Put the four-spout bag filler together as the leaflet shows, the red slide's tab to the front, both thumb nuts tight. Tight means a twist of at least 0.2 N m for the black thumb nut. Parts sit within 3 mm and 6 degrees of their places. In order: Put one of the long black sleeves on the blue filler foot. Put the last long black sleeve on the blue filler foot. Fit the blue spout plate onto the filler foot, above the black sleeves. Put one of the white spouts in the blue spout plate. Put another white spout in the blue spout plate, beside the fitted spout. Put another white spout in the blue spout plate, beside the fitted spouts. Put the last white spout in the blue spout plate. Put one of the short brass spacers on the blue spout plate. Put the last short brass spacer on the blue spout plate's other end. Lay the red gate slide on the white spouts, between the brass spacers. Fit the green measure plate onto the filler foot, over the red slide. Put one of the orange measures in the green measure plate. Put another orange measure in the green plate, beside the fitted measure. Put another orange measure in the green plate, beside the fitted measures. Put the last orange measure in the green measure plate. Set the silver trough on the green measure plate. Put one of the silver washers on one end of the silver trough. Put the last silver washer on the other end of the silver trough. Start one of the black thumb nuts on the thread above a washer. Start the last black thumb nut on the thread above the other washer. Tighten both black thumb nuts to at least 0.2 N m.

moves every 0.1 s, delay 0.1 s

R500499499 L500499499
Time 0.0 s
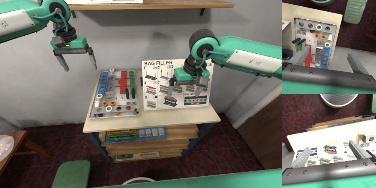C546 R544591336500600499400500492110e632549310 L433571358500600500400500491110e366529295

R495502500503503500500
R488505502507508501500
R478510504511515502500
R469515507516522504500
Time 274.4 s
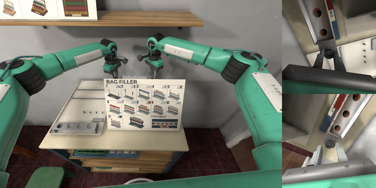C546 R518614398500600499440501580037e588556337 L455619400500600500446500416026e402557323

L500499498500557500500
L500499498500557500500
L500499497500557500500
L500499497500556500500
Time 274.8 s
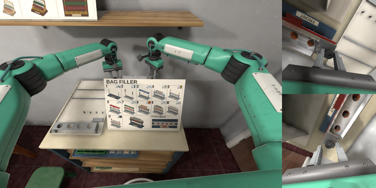C546 R518614398500600500440500580037e588556336 L456619400500600500401500484026e402558323

L500499497500552500500
L499499497500534500500
hold
L499499497500502500500
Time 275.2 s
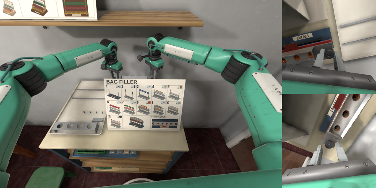C546 R518614398500600500440500580037e588556336 L456619400500600501410500543026e402558323

hold
R500500498
R501507499
R502515500
R502517500
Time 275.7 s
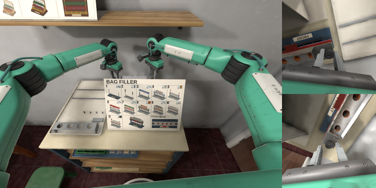C546 R518615398500600500440500580037e588557336 L456619400500600501410500543026e402558323

R501513499500500501500
R500507498
R500501498500500500500
hold
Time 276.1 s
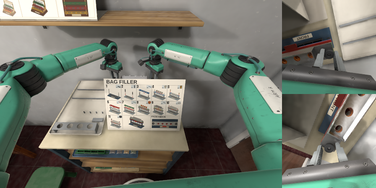C546 R519621398499600499440500580037e589560336 L456619400500600501410500543026e402558323

hold
R499499499500500500463
hold
hold
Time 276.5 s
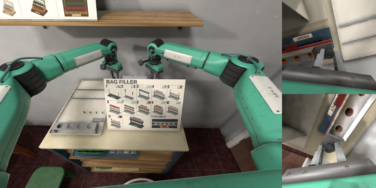C546 R519621398500600499440501580026e589560336 L456619400500600501410500543026e402558323

hold
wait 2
R500499498500521500500 L499499497500499501510
R500499498500543500500 L499499497500495501508
R500499498500552500500 L499499498500476500500
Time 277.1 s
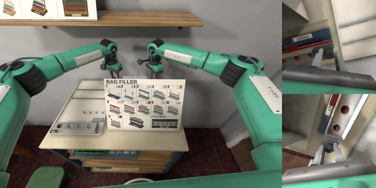C546 R519621398500600499458500591025e589560336 L456619400500600501410499543036e402558323

R500499498500552500500 L499498499500456500500
R499499498500552500500e497501501 L500498499500445500500e505498502
R499498498500553500500 L500498499500443500500
R500498498500553500500 L500499499500443500500
